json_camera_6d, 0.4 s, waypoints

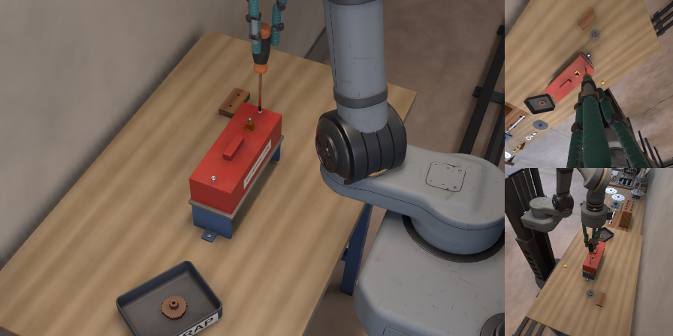R 17 -229 1212, -1 67 74, 41 -68 61, 31. Base. Camera 1059, 0 -67 -74
{"arm": {"position": [0.017, -0.229, 1.212], "rotation": [-0.912, -0.310, 0.270, 0.411, -0.675, 0.612], "gripper": 0.031}, "base": [0.000, 0.000, 0.000]}

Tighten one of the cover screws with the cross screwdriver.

{"arm": {"position": [0.017, -0.228, 1.215], "rotation": [-0.882, 0.344, -0.322, -0.471, -0.655, 0.590], "gripper": 0.020}, "base": [0.000, 0.000, 0.000]}
